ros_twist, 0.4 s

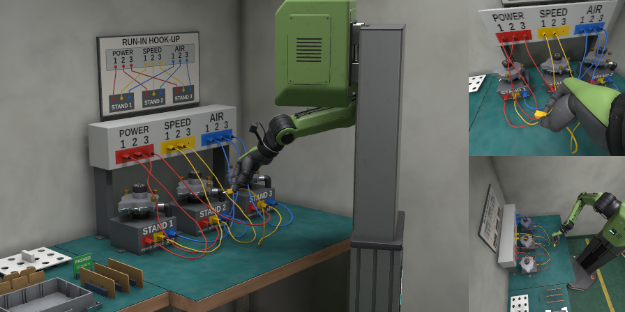R 310 -287 195, 34 44 -83, 57 -80 -19, 2, tips 17 34 124, 17 57 125, 7 45 62, -11 43 55. Base. Camera -196 1707 733, 24 -95 -21, -97 -24 -1

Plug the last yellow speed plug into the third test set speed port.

twist: {linear: {x: 0.007, y: -0.012, z: 0.012}, angular: {x: -0.02, y: 0.02, z: 0.00}}
gripper: {position: 0.000}
thumb: {thumb_x: 0.000, thumb_y: 0.000, thumb_z: 0.000}
index: {index_x: 0.000, index_y: 0.000, index_z: 0.000}
middle: {middle_x: 0.000, middle_y: 0.000, middle_z: 0.000}
ring: {ring_x: 0.000, ring_y: 0.000, ring_z: 0.000}
cmd_vel: {linear: {x: 0.000, y: 0.000}, angular: {z: 0.000}}
